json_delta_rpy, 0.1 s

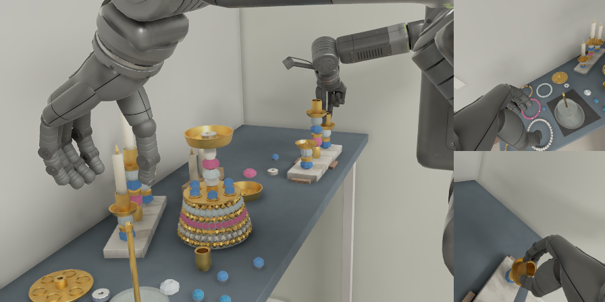R 379 -610 114, 1 0 -100, 8 -100 0, 21, tips 15 28 124, 24 63 125, 6 65 125, -10 43 56, -22 42 51. L 327 433 337, 1 -20 -98, -100 0 -1, 47, tips 15 -16 124, 21 -78 126, 4 -78 125, -12 -78 122, -27 -80 109. Base. Camera 13 841 518, 40 -86 -32, -91 -41 -5

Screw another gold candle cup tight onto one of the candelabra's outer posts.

{"right": {"position": {"x": 0.8, "y": -0.3, "z": -0.2}, "rotation": {"roll": -0.2, "pitch": 0.0, "yaw": -11.4}, "grip": 0.07, "thumb": {"thumb_x": 0.6, "thumb_y": 1.9, "thumb_z": -0.1}}, "left": {"grip": 0.50}}
